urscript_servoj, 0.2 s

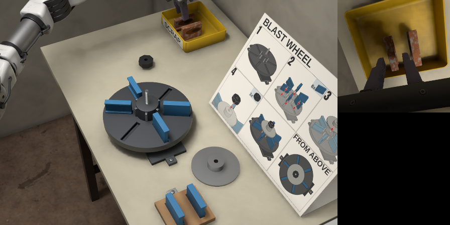R joints -47 95 82 56 91 88 -7, 912 211 76, 20 -1 -98, -4 -100 0, 32. Torso joints 575. Base. Camera 240 -932 1036, 32 60 -73, 88 -48 0
servoj([-0.8160, 1.6651, 1.4297, 0.9753, 1.5943, 1.5381, -0.1224])
rq_move(180)
set_torso([0.575])
set_base([0.000, 0.000, 0.0000])

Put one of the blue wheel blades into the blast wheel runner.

servoj([-0.8434, 1.6941, 1.4086, 1.0904, 1.5651, 1.5781, -0.1453])
